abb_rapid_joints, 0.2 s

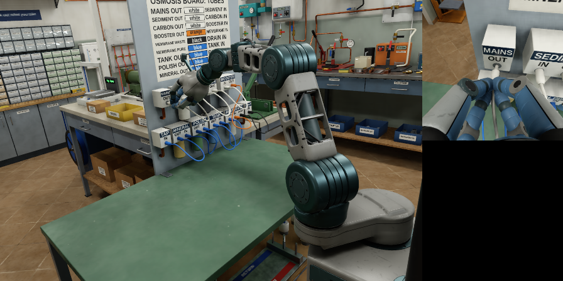R joints -59 84 19 78 -30 28 131, 739 32 304, 83 10 -55, -30 -75 -59, 2, tips 0 -8 160, 11 0 160, 0 13 160, -12 0 161. Torso joints 580. Base. Camera -109 712 538, 67 -66 -34, -72 -69 -8
MoveAbsJ [-58.8,84.1,19.3,77.6,-30.1,27.6,130.8], vmax, fine, tool0;
g_MoveTo 1.9;
Set_thumb [0.0,-8.3,160.4];
Set_index [10.8,0.0,160.3];
Set_middle [0.0,12.6,160.3];
Set_ring [-12.1,0.0,161.4];
Set_torso [579.7];
Set_base [0.0,0.0,0.0];

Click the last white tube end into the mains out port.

MoveAbsJ [-58.6,83.7,19.6,77.3,-29.9,27.6,130.9], vmax, fine, tool0;
g_MoveTo 0.0;
Set_thumb [0.0,3.6,154.4];
Set_index [-3.8,0.0,152.7];
Set_middle [0.0,-2.9,152.8];
Set_ring [5.4,0.0,152.4];
